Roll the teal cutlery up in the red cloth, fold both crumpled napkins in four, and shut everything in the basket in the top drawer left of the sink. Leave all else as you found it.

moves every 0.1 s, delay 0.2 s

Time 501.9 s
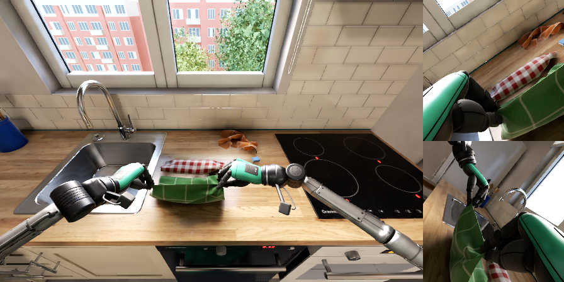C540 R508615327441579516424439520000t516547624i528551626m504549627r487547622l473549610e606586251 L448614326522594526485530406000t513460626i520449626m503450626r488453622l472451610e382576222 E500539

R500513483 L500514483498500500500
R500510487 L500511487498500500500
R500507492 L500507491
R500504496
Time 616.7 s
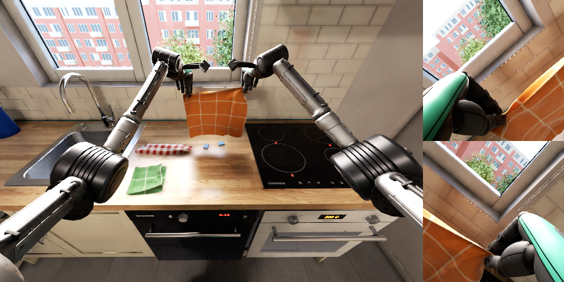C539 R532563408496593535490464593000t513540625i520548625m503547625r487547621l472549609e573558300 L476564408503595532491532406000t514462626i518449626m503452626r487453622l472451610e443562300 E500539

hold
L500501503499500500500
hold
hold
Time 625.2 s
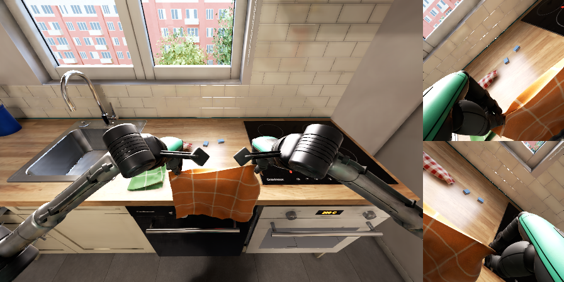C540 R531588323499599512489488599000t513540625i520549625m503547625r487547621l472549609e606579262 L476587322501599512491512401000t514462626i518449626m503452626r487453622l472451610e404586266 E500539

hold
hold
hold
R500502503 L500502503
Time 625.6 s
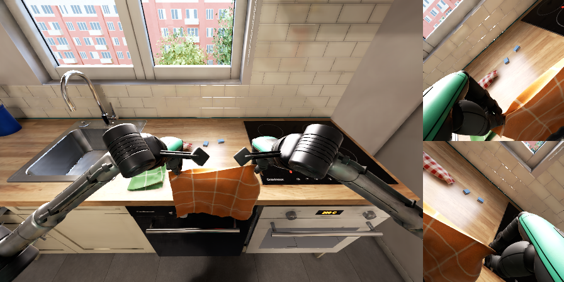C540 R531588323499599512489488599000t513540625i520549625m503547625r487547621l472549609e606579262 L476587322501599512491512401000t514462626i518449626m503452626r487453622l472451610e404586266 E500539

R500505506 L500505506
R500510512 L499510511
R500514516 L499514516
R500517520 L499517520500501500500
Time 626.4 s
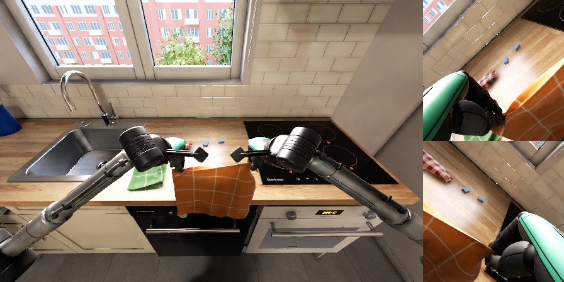C540 R531597333499599512489488599000t513540625i520549625m503547625r487547621l472549609e605581262 L476595332501599512490512401000t514462626i518449626m503452626r487453622l472451610e404587265 E500539

R500516523 L500517524501500500500
R500516524 L500517524
R500516524 L500517523
R500516524 L499516523
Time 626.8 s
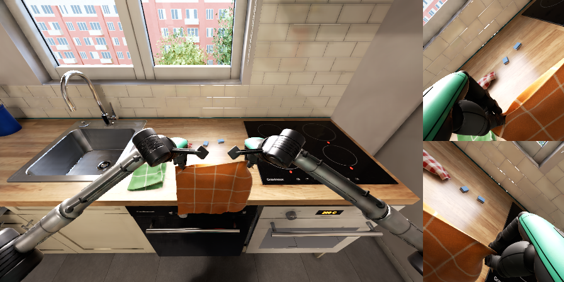C540 R531604342499599512489488599000t513540625i520549625m503547625r487547621l472549609e602583264 L476603342501599512490512401000t514462626i518449626m503452626r487453622l472451610e406588265 E500539

R500516524e493501508 L500516524
R500514525 L500514525
R500513525 L500514525501500500500
R500513526 L500513525
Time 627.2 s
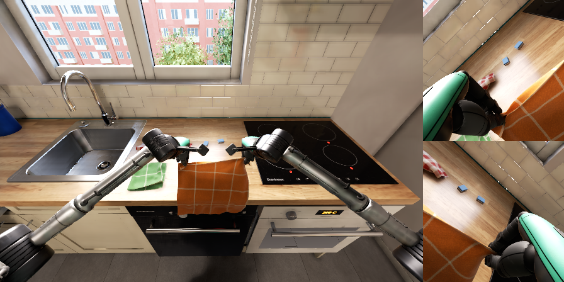C540 R531611352499599512489488599000t513540625i520549625m503547625r487547621l472549609e598584267 L475609352501599512490512401000t514462626i518449626m503452626r487453622l472451610e409588267 E500539

R500513526502500500500 L499513526e508497509
R500512526 L500512526502500500500e509496510
R500512526 L500512526
R500511526 L500511526
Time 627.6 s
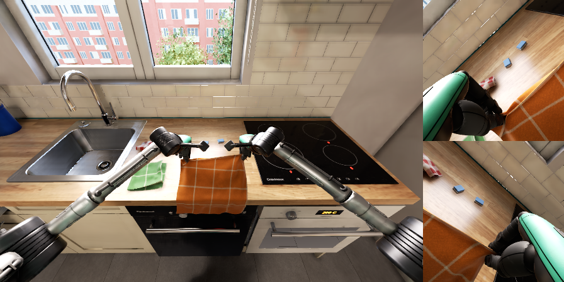C540 R531616363499599513488487598000t513540625i520549625m503547625r487547621l472549609e594585271 L475615362501599512490512401000t514462626i518449626m503452626r487453622l472451610e413588271 E500539

R500509527502500501500 L499510527
R500507527 L500507527502500499500
R500506528502500500500 L500506528
R500505528502500500500 L500505528503500500500
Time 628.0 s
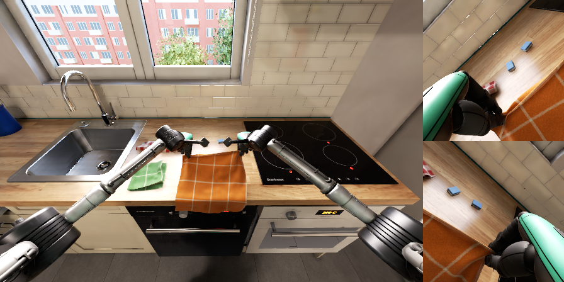C540 R531621374498599514488486598000t513540625i520549625m503547625r487547621l472549609e588585275 L475620373501599513490513401000t514462626i518449626m503452626r487453622l472451610e418587275 E500539

R500503529 L500504528503500500500
R500502529503501500500 L500503528
R500501529 L500501529502499500500
R500500528503500500500 L500499529503499500500
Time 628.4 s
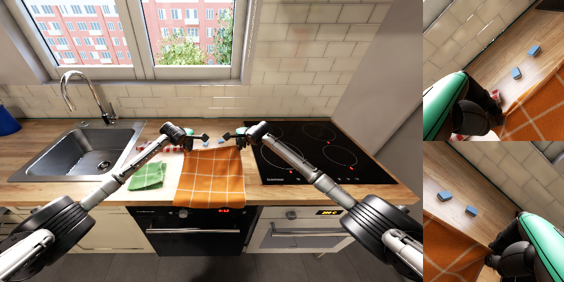C540 R531623385498599516488484598000t513540625i520549625m503547625r487547621l472549609e581583281 L475622385501599516490516402000t514462626i518449626m503452626r487453622l472451610e424585280 E500539

R501497528 L500498529503500500500
R501497527502500501500 L499497527503500499500
R500496525502501501500 L500497524
R500497519502501500500 L500497518502500500500
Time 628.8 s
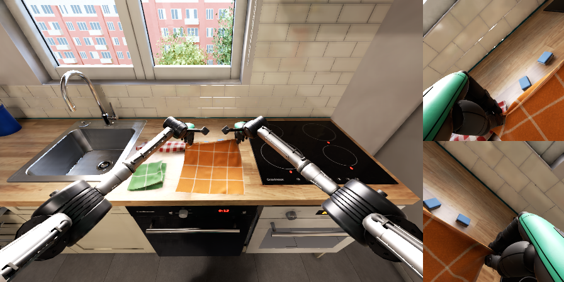C540 R531623397498598518488481598000t513540625i520549625m503547625r487547621l472549609e573579287 L475622396501598519490519402000t514462626i518449626m503452626r487453622l472451610e432580287 E500539

R500498512502500500500 L500497513
R501499505 L499498506
hold
hold
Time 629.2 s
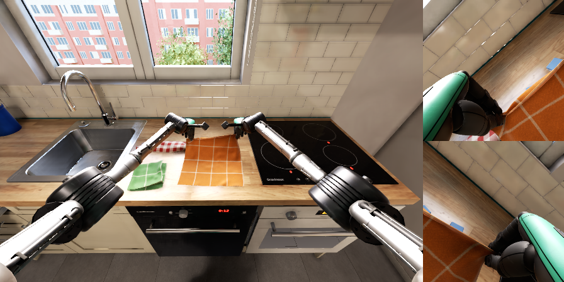C540 R531623404497598520489479597000t513540625i520549625m503547625r487547621l472549609e566574291 L475621403502598520490520403000t514462626i518449626m503452626r487453622l472451610e438575291 E500539

hold
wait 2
R500498497 L500499497
R499497493501501500500 L500498493501500500500
R499495487 L500496488502500500500
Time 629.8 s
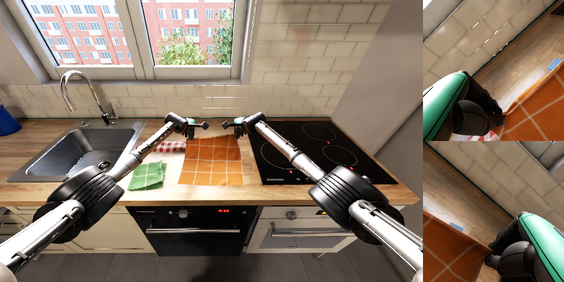C540 R531623404497598521489479597000t513540625i520549625m503547625r487547621l472549609e566574292 L475621404502598521490521403000t514462626i518449626m503452626r487453622l472451610e439574291 E500539

R499494482502502500500e519511489 L500494483502500500500
R499493478502502500500e522511487 L500494479502500499500
R499495476502502500500 L499495478502500499500e477513486
R498497476503501500500 L498497477503500499500e478512485
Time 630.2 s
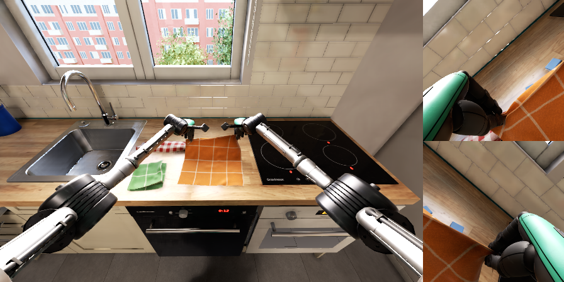C540 R530621400498597523490477597000t513540625i520549625m503547625r487547621l472549609e571577288 L475620399502597523490523403000t514462626i518449626m503452626r487453622l472451610e434578288 E500539

R498499476503500501500 L499498476503500500500e480513483
R498500476503500501500 L499501475503500500500e482513482
R499502475503500500500 L499502475504500500500
R498503476504500500500 L498504476504500499500
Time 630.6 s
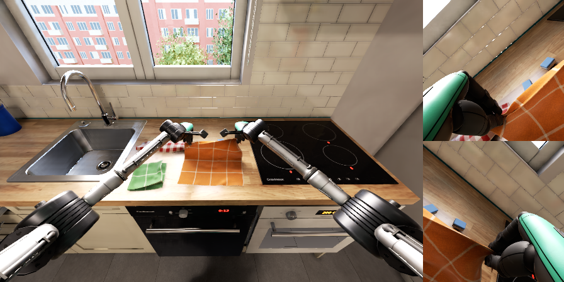C540 R530619390498596527492473596000t513540625i520548625m503547625r487547621l472549609e579582282 L474618390503596527491527404000t514462626i518449626m503452626r487453622l472451610e425584281 E500539

R498506476504500501500 L498505476504500499500
R498508477504500501500 L498508477504500499500
R498509477504500500500 L498509478504500500500
R498510477504500500500 L499510478504500500500
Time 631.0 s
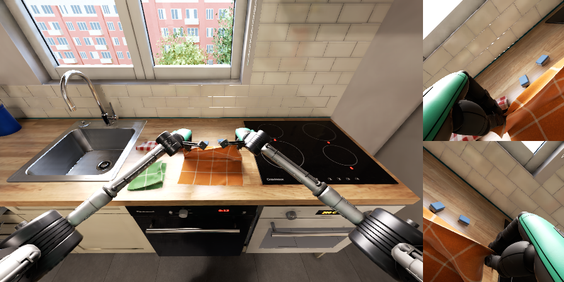C540 R529620381498595532493468594000t513540625i520548625m503547625r487547621l472549609e585587275 L474620380503595533491533406000t514462626i518449626m503452626r487453622l472451610e419589273 E500539

R499512478504500500500 L499511478504500500500
R498514480504500501500 L498513479504500499500
R498515481504500501500 L498515481504500499500
R498516482504500500500 L498517482504500500500
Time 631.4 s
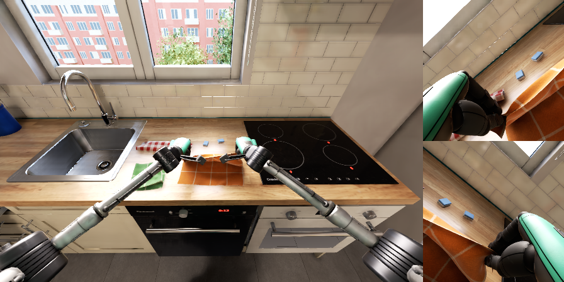C540 R529624372497592538493462592000t513540625i520548625m503547625r487547621l472549609e588592266 L473623372503592538492538408000t514462626i518449626m503452626r487453622l472451610e414593265 E500539

R498517483504500500500 L498518483504500500500
R498519484504500500500e502507484 L498519483503500500500
R498519485503500500500 L498519484503500500500
R498519487503500500500 L498518487503500500500e497504485
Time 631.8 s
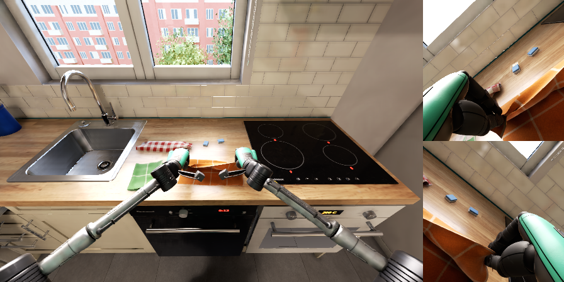C540 R528630364497590543493457590000t513540625i520548625m503547625r487547621l472549609e590596259 L472630364504590543492544410000t514462626i518449626m503452626r487453622l472451610e412597256 E500539

R497518489503500501500 L498517489503500499500
R498514492 L498514492
R499509494501500500500 L499510494501500500500
hold
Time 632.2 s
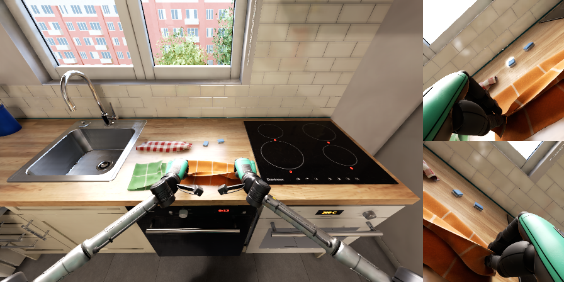C540 R527638359497588547493453588000t513540625i520548625m503547625r487547621l472549609e589599253 L472637359504588547492547412000t514462626i518449626m503452626r487453622l472451610e411599250 E500539

L500501499
R500500500
hold
hold
hold
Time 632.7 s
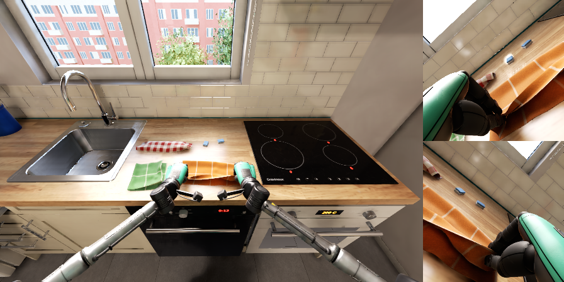C540 R527641358497588548493452587000t513540625i520548625m503547625r487547621l472549609e589600251 L471640357504588548492548413000t514462626i518449626m503452626r487453622l472451610e412600248 E500539

Rt504522491i500490496m501496498r500502500l500502500 Lt504475490i501512495m501505496r500499500l500498500
Rt503508496i501504501m501506500r500508501l499506500 Lt502490495i502499499m501495499r500493500l499493501
Rt502492499i501514501m500514500r499520502l499517501 Lt501506498i502488500m500487500r499482500l499482501
Rt501486500i500519501m500517501r500516501l500519500 Lt501513499i502485500m501485500r500481500l500479500
Rt501483501i499518500m500513500r501509499l501513500 Lt501516500i501485499m501487499l501487499
Rt500491500i500510499m500509500r501505499l501506499 Lt500510501i500492500m501491500
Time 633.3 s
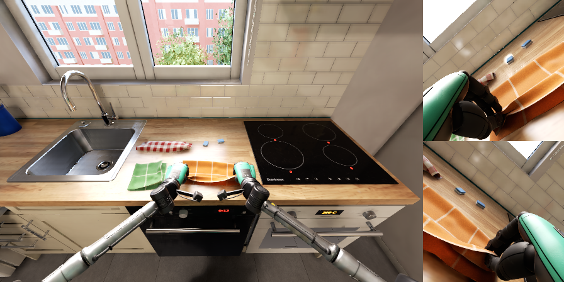C540 R527641357497588548493452587003t515538624i521555626m504556625r487561623l471560610e589600251 L471640357504588548492548413004t515462623i520442625m503443626r487441622l471439611e412600248 E500539

Ri500503499 Lt500503500i500498500
Ri500499499
Ri500499500
hold
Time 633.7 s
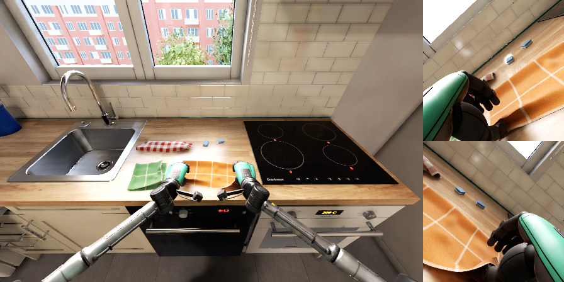C540 R527641358497588548493452587027t515525624i521568625m504568625r488568622l472570609e589600251 L471640357504588548492548413028t515475624i521432625m504432625r487432622l472430610e412600248 E500539

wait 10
R500499498 L500499499
R501499496 L499498497
R501499493 L498497494
R502498490 L498497492
R502497488 L497496490
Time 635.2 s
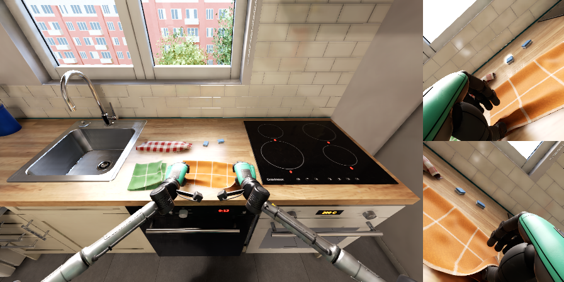C540 R527641357497588548493452587027t515525624i521568625m504568625r488568622l472570609e589600251 L471640357504588548492548413027t515474624i521432625m504432626r487432622l472430610e412600247 E500539

R502497487 L497495489
R503496487 L496494488
R504496487 L496493488
R504494487 L495491488500501500500
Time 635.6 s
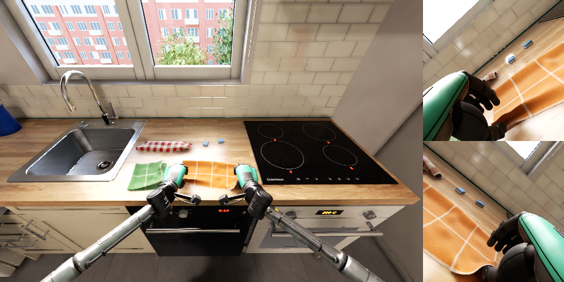C540 R528640352497588548493452587027t515525624i521568625m504568625r488568622l472570609e591599248 L470638353504588548492548413027t515474624i521432625m504432626r487432622l472430610e409600245 E500539

R504492488500498500500 L495490488
R505488490499496500500 L494488490499503500500
R506485494498493500500 L493485493498506500500
R506481498497490499500 L492482497497509501500
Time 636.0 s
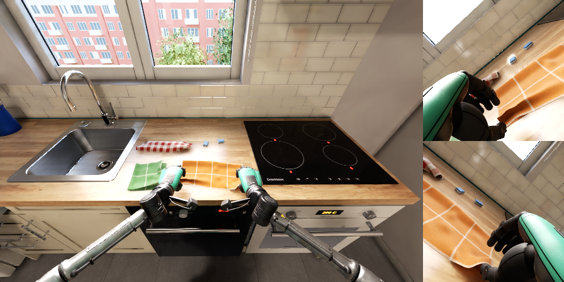C540 R529637347496588548492452587027t515525624i521568625m504568625r488568622l472570609e595598244 L468635348505588548491548413027t515474624i521432625m504432626r487432622l472430610e405598241 E500539

R506478501496488499500 L491480500496511501500
R506476502495487499500 L491478501495513501500
R507476502495486499500 L491478501495513501500
R507477502495487499500 L491479501496512501500
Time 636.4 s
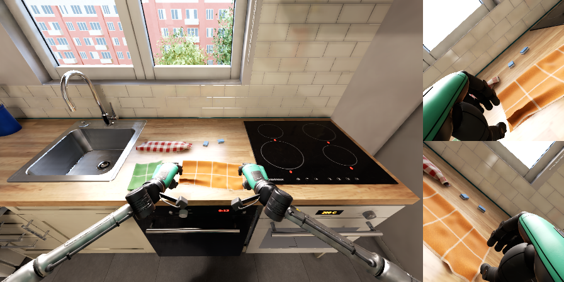C540 R531630346491589544481455587027t515525624i521568625m504568625r488568622l472570609e604591246 L466628346509589544481545413027t515474624i521432625m504432626r487432622l472430610e396591243 E500539

R506480502496488499500 L493482501496510501500
R505484502497491500500 L494486501497508500500
R503489501498494500500 L496491500498505500500
L498495500
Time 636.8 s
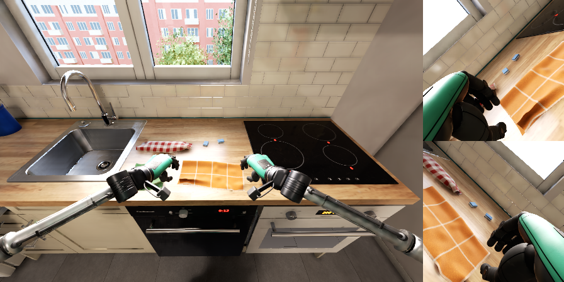C540 R534621346485592536465461585027t515525624i521568625m504568625r488568622l472570609e613578251 L462620346514592537466539415027t515474624i521432625m504432626r487432622l472430610e387578248 E500539

R500498500
hold
hold
R499500501499498500500t500494500i500507500m500506500r500506500l501507500 L497499502t500506501i500494500m500494500r500494500l500494500
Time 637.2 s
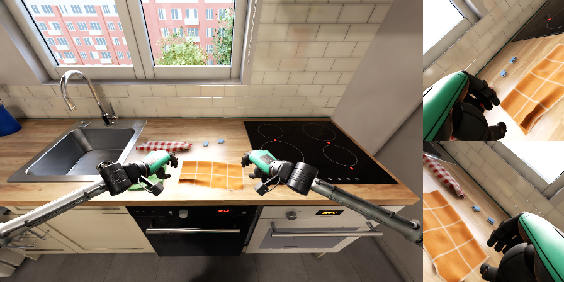C540 R534618347484593534460462584027t515525624i521568625m504568625r488568622l472570609e615574253 L461617346516593535462538416027t515474624i521432625m504432626r487432622l472430610e385574249 E500539

R496501502499495499500t500488500i500512500m500512500r500511500l501512500 L493498504499500500500t500512501i500488500m500489500r500489500l501488500
R493501505498492498500t500488500i500512500m500512500r500511500l501510500 L488497508t500516500i500484500m500485500r500485500l501486500
R490502507497489497500r500508499l500507500 L484495511499499501500t500517500i500483500m500484500r500483500l500483498
R489501509497487497500 L481494513499498501500m500488500r500487500
R488501509496486496500 L480493514498498501500t500507500
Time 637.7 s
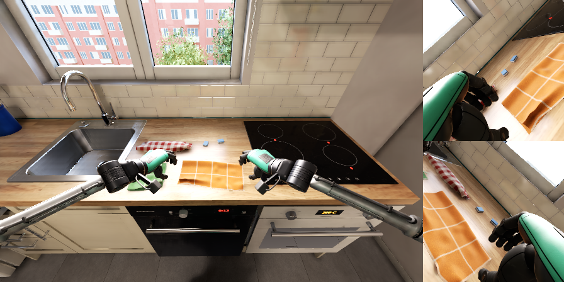C540 R533619347483593531455464582048t515515624i521578625m504578625r488578622l473581609e614573255 L459617348516593534462537415049t515485625i521421625m504421626r487421622l473419610e384573249 E500539

R487501509496486496500e493487524 L479493514498498500500
R487502509496486497500e492488524 L478493514498498500500
R487502509496486497500 L479494514498498501500
R487502509496486497500 L480494514498498501500
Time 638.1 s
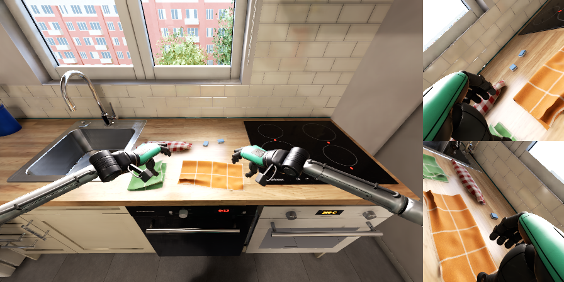C540 R528619351483596523438471573054t515512624i521581625m504581625r488582621l472584609e612569264 L451614353514594532464535414072t515497625i521410625m504410626r487409622l472407608e382569251 E500539

R487500509497485497500 L479493514499497501500e498489505
R487501509497485496500 L478493514499497501500e498490504
R486503509497485496500 L479493514499498501500
R484506509497486496500 L479495515498498500500
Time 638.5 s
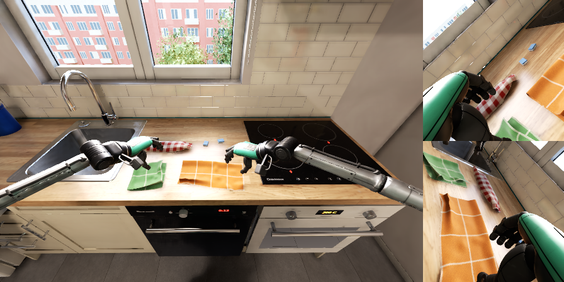C540 R523620354483597515423477560054t515512624i521581625m504581625r488582621l472584609e607566273 L442612359512595530466532412072t515497625i521410625m504409626r487409622l472407608e381565252 E500539

R483508509497486496500 L479496515498497500500
R482510510498486495500 L479496516498497501500
R481512510499486495500 L479496516498497501500
R480513510499486495500 L478497516498497501500
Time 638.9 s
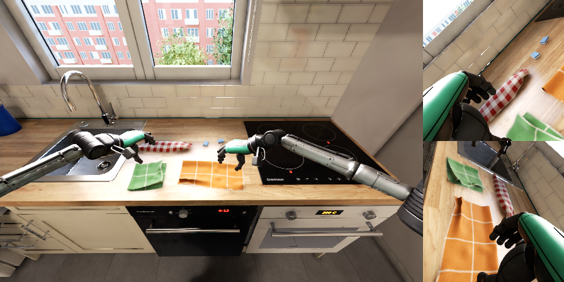C540 R516623358486599507412484544054t515512624i521581625m504581625r488582621l472584609e597567281 L433610365510595528469530410072t515497625i521410625m504409626r487409622l472407608e381563255 E500539

R479513509499486495500 L478497516498497501500
R479512510499486495500 L479497516498497501500
R481513509499486495500 L479496516499496501500
R482514509499487495500 L480497516499496501500
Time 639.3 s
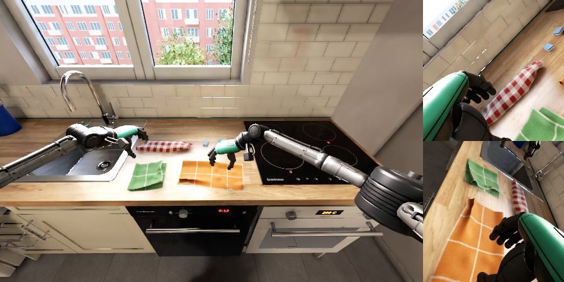C540 R508628361492600503404491525054t515512624i521581625m504581625r488582621l472584609e583569289 L425609371508596525473527408072t515497625i521410625m504409626r487409622l472407608e383563258 E500539

R486514506499490496500 L483498513
R490515504500493497500 L486498511499499500500
R496515502 L490498508
R498514501 L494499506
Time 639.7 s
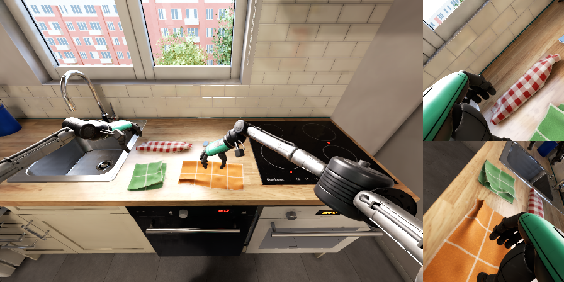C540 R501634364498600500400498508054t515512624i521581625m504581625r488582621l472584609e566568294 L417608377506597524476525406072t515497625i521410625m504409626r487409622l472407608e385563262 E500539

R501511501500500500500 L496499504
R500507500 L498499503
R500503500
hold
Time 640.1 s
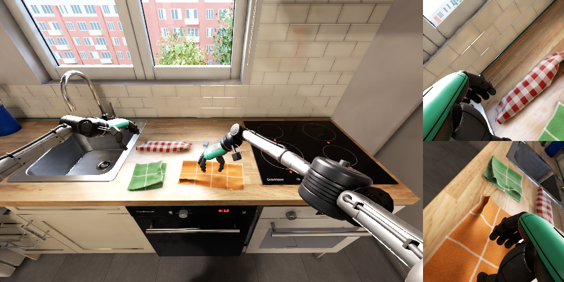C540 R500640365499600500400499505054t515512624i521581625m504581625r488582621l472584609e559569295 L413607380506597523477524406072t515497625i521410625m504409626r487409622l472407608e386563264 E500539

R500500500
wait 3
R500500500
R500502500
hold
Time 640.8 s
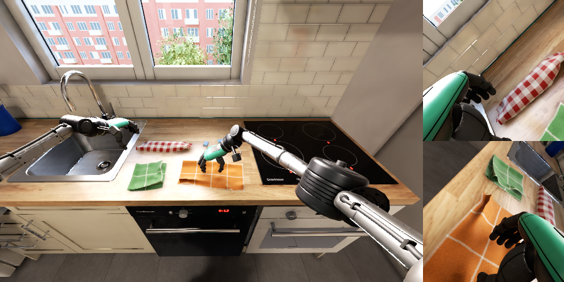C540 R500641365499600500400499505054t515512624i521581625m504581625r488582621l472584609e558569295 L413607381506597523477524406072t515497625i521410625m504409626r487409622l472407608e386563264 E500539

R500502499
R500502500
R501503500
R500503500
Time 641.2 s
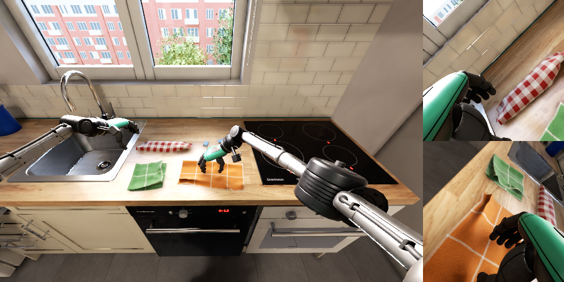C540 R500642365499600500400499505054t515512624i521581625m504581625r488582621l472584609e557570295 L413607380506597523477524406072t515497625i521410625m504409626r487409622l472407608e387563264 E500539

R500503500
R500503500
R500502500
R500502499
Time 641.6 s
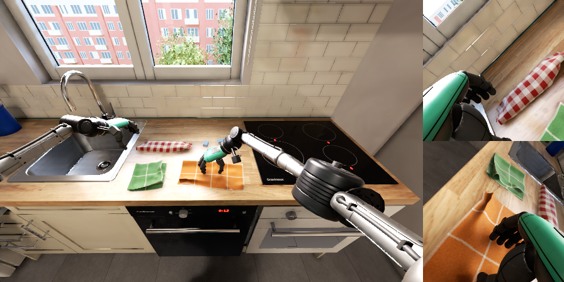C540 R500643365499600500400499505054t515512624i521581625m504581625r488582621l472584609e556570295 L413607380506597523477524406072t515497625i521410625m504409626r487409622l472407608e386563264 E500539

R500502500
R500503500
R500502500
R500503500
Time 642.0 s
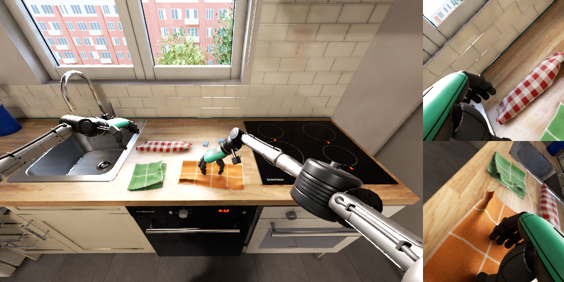C540 R500644365499600500400499505054t515512624i521581625m504581625r488582621l472584609e555570294 L413607380506597523477524406072t515497625i521410625m504409626r487409622l472407608e386563264 E500539

R500503500
R500503500
hold
hold
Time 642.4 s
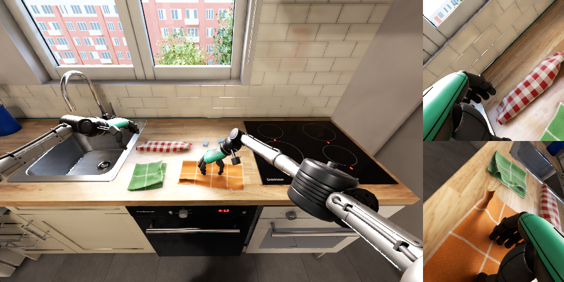C540 R500645365499600500400499505054t515512624i521581625m504581625r488582621l472584609e554570295 L413607381506597523477524406072t515497625i521410625m504409626r487409622l472407608e386563264 E500539

Rt500501501
hold
Ri500501500
Rt499501500
Rm501501500
R501503499500500500500
hold
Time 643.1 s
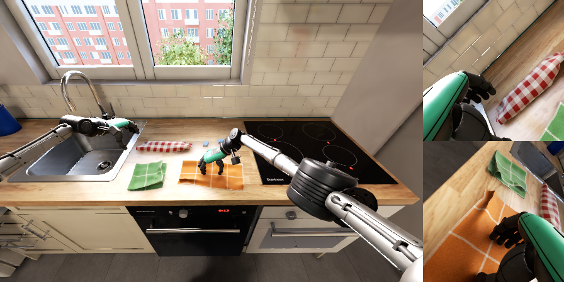C540 R500645365499600500400499505054t516512625i521582625m504581625r488582621l472584609e553570295 L413607381506597523477524406072t515497625i521410625m504409626r487409622l472407608e387563264 E500539

R500503499500500499500t499501500
Rm500500501
Rt499501500
hold
